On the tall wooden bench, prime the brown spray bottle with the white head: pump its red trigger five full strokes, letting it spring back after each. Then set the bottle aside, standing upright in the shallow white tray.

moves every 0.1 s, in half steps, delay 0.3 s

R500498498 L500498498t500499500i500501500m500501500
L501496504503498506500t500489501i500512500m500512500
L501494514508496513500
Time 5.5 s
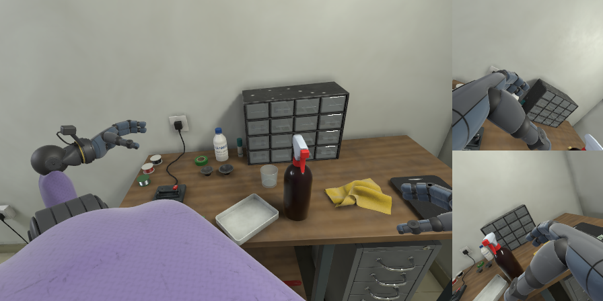C531 R576585332425536556558495581083t517489604i526592607m507592607e589600219 L431563393597521514514505401082t517511604i526408607m507408607e390628339

L505492526514494520500i500511500m500511500
L510490533517492525500t500494500i500504500m500504500
R494500501504500497500 L517486538519492529500t500497500i500501500m500500499
R489502506507502493500 L523484538522494531500t500489501i500506500m500503500
R483506509512502488500 L531482539522494531500t500498500i500501500m500501500
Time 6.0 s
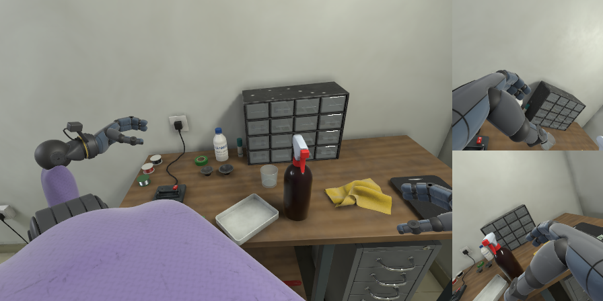C531 R576585332425536556558495581083t517489604i526592607m507592607e589600219 L432562398592533521517516403063t517499605i526421607m507421607e387624342

R478510512515502483500 L539480538520496531500t500492500i500506500m500503500
R476512514516502479500 L549478534518498531500t500503500i500501500m500501500
R477512516516504479500 L558476530520498531500t500503500
R476512514516504479500 L567476524520500531500i500499500m500499500
R474514513516502479500 L575478519518502531500
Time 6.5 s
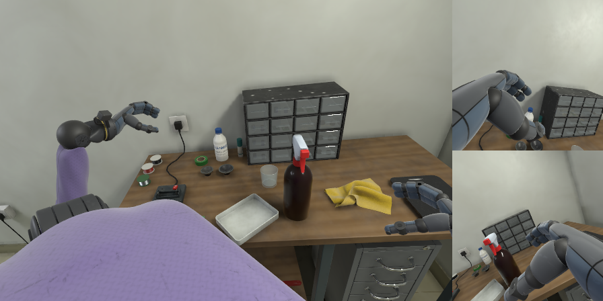C531 R572587334430538560558481579083t517489604i526592607m507592607e588603219 L440559408580551531513536408052t517492606i526424607m507424607e383615350

R476514514516502479500 L581480510518504533500
R474514515514502479500 L587482500518504533500
R474514513514502479500 L590486490516506532500
R476514513514502479500 L590490482516508532500
R476512513514502477500 L588494472516510532500
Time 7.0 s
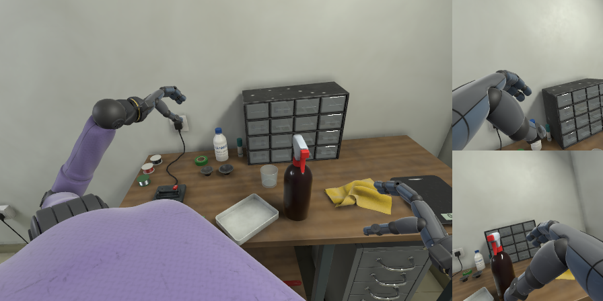C531 R566592339439541568554458573083t517489604i526592607m507592607e584609222 L460554415562567541498553415056t517496606i526424607m507424607e379594364

R474514513514502477500 L585498464514512532500
R474514515512502477500 L580504459512512532500e550362517
R476514514512502477500 L573508454512514532500
R476512514512500475500 L566512451512516530500
R476512514512500475500 L558512451512518530500
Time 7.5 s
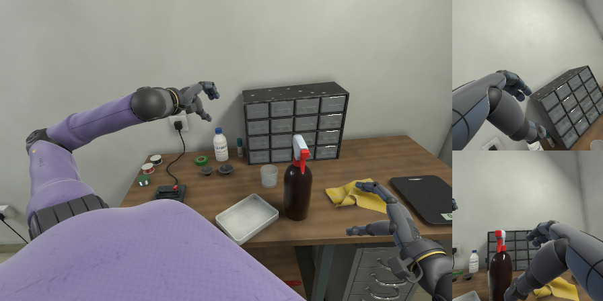C531 R559597344451544575543437565083t517489604i526592607m507592607e578617226 L486554408541578547471560425056t517496606i526424607m507424607e386550375

R477512516510502476500 L552514452510520531500
R477512516510502476500 L548516451509520529500
R477510516510502476500 L542520452509522529500
R479512518510502476500 L539522456507524529500
R477512518508500474500 L540518462507524527500
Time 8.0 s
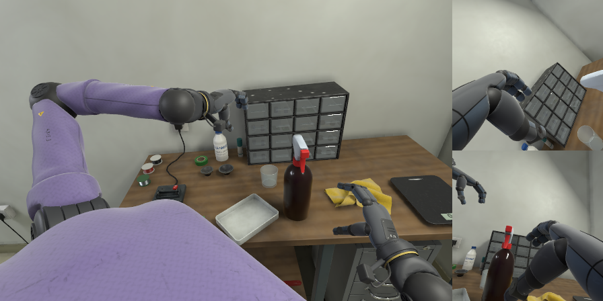C531 R554600349461546580529424558083t517489604i526592607m507592607e574620230 L500558397527583549446555437056t517496606i526424607m507424607e399531376

R477510520508500474500 L543516468507526525500
R480508522508500474500 L548512475507526525500
R480506522508502474500 L554510482504526524500
R484506521506502477500 L559508489504528524500e558494506
R485506519504500479500 L562508493504530522500e558516520
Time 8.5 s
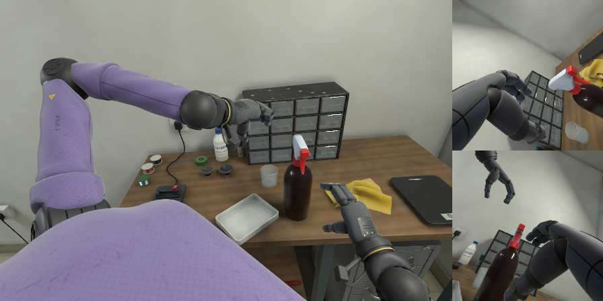C531 R548604355472547584511415551083t517489604i526592607m507592607e571623235 L512564387516585551420542456056t517496606i526424607m507424607e413519374

R489504516505500481500 L565508498504530522500e559524524
R490502512503500485500 L565510500506532519500e559530524
R493498507 L559512499505530517500e555534523
R496496501 L551514503503528516500e550534519
R500498498500500500500 L541514503502522514500e541526513
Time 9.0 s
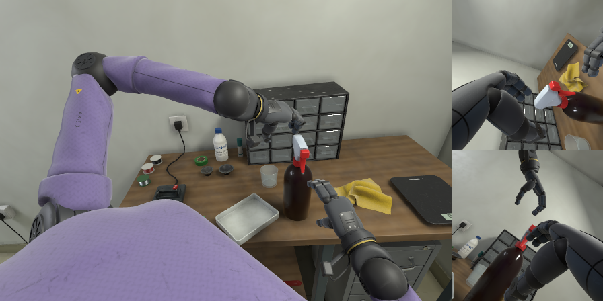C531 R545606360483547587493412546083t517489604i526592607m507592607e569622241 L529567385510586551405523481056t517496606i526424607m507424607e428519376

R499498496 L529510503504516509500
L516506501503512504500
hold
L498498498500500500500
hold
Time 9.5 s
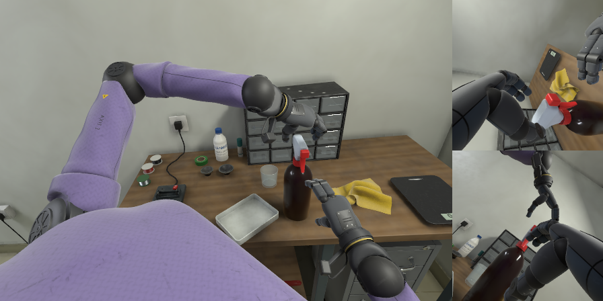C531 R544606361483547587492412546083t517489604i526592607m507592607e569622242 L541571386510585551401511502056t517496606i526424607m507424607e439525379

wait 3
R497494496 L497496496
hold
L497496496
R500498498
hold
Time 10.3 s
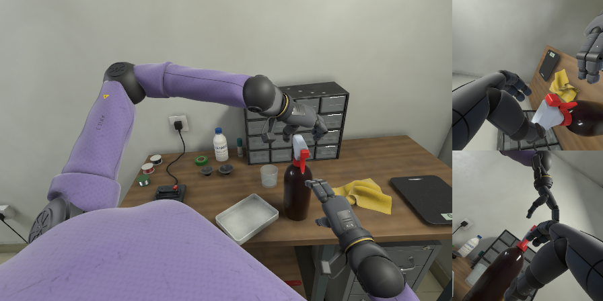C531 R544606361483547587492412546083t517489604i526592607m507592607e569622242 L541571386511585551401511503056t517496606i526424607m507424607e440525380

L500500500t500495500i500505500m500505500
R498496502 L501510506
R499496504 L500522512i500505500m500505500
R497498507 L501532518t500496500i500505500m500505500
R495498507 L502534520t500496500i500505500m500505500
R496496509 L502534520t500496500i500505500m500505500
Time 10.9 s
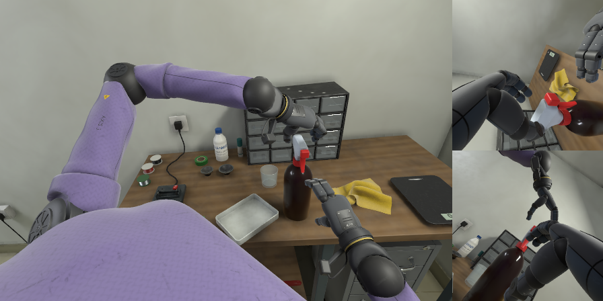C531 R544606362484547587492412546083t517489604i526592607m507592607e569622243 L541574388511585551401511503048t517492606i526428607m507428607e440527380

R496496509 L501528518t500496500i500505500m500505500
R496496509 L502522512t500496500i500505500m500505500
R497496509 L501514506t500496500i500505500m500505500
R497496509 L500506502t500496500i500505500m500505500
R496496509 L500502500t500496500i500505500m500501500
